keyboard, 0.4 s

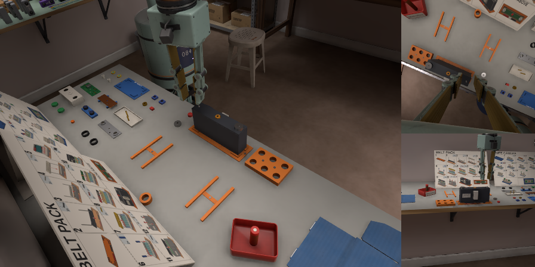R -70 442 608, 1 100 -1, -88 1 47, 40. Base. Camera 606, -7 71 70, 100 9 0

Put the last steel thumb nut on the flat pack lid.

> a54 f30 w36 q29
